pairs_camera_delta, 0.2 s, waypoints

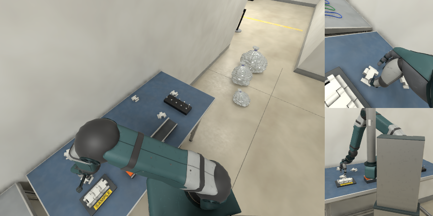R -425 367 729, -6 72 69, -93 -30 23, 33, tips 15 14 124, 15 79 126, 7 44 74. Base. Camera 1713, 0 -61 -79

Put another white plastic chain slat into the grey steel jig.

position x=+0 y=+11 z=+13 rotation rx=+0.1 ry=+0.0 rz=+0.0 grip=+1 thumb thumb_x=+0 thumb_y=+0 thumb_z=+0 index index_x=+0 index_y=+0 index_z=+0 middle middle_x=+0 middle_y=+0 middle_z=-1 | base forward=+0 left=+0 turn_left=+0.0
